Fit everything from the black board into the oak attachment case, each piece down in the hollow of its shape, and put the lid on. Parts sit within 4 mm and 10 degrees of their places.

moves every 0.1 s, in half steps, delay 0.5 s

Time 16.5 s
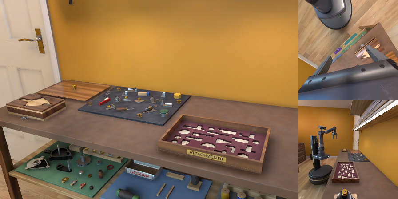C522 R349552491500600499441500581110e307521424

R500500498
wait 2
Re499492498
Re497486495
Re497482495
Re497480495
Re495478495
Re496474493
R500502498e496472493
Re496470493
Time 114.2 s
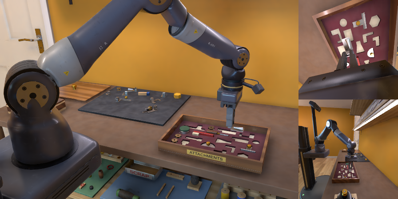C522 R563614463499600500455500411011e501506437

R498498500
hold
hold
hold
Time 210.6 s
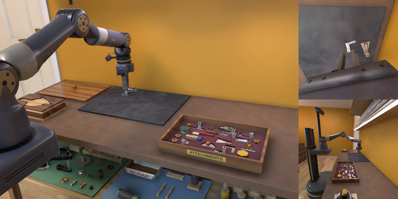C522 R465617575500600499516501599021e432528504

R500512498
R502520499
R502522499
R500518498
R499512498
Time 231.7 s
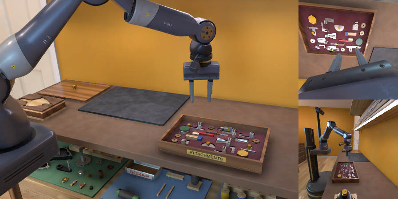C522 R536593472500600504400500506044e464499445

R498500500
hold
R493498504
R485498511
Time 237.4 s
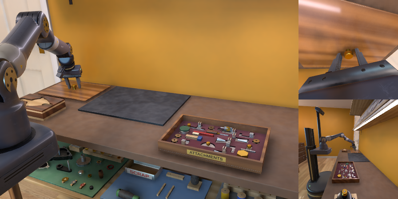C522 R393624608500594535400500500044e394530512

hold
hold
hold
hold
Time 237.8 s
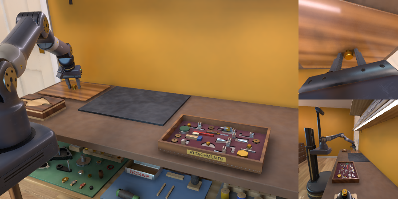C522 R393624608500594535400500500035e394530513

R502494499500502500500
R502486499
R500464498
R500440500
R500422498
R501418496
R508426492
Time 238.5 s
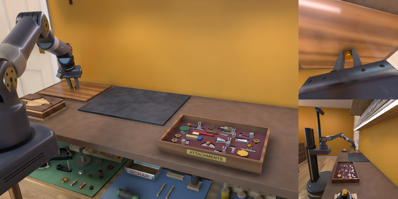C522 R393624608500594534400500500025e394530513

R519444482
R538466462
R557482444
R572490431
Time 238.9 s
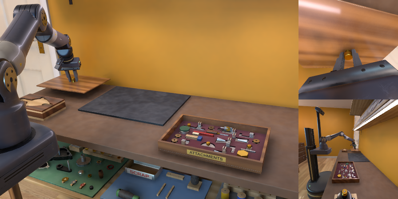C522 R393611608501594534400500501025e394523511

R580492423
R584496417500500500500
R586496416
R586496418
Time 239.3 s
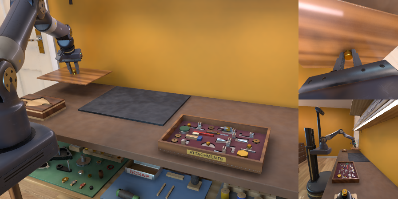C522 R399602602500594535400500501025e396512506

R586496418
R584496417
R584494417
R583494419
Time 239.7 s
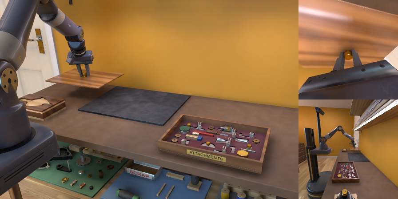C522 R417602585500594535400500500025e405499497

R586496418
R583496419
R584498415
R583496419
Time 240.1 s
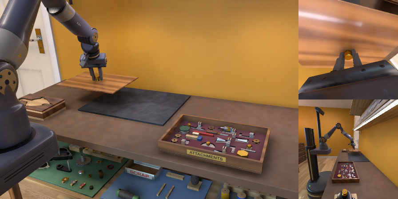C522 R435601568500594535400500500025e414491488

R586496418
R583496419
R582496417
R584496417
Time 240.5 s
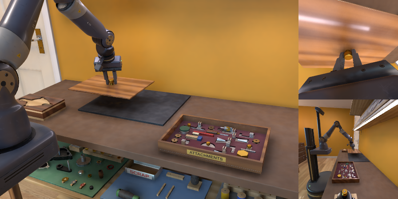C522 R454601550500594535400500500025e424486479

R583496419
R583496419
R583496419
R581496419500500500500
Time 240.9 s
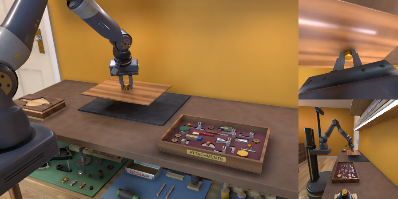C522 R473601532499594535400499500025e434484470

R583496419
R583496421
R583496419
R581496421
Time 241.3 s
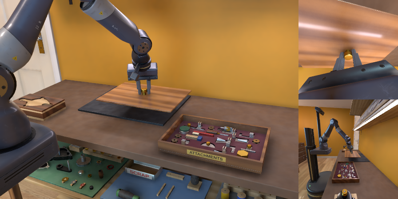C522 R491601515499594535400499500025e443485461

R584498417
R583498419
R581498419500500498500
R578502422
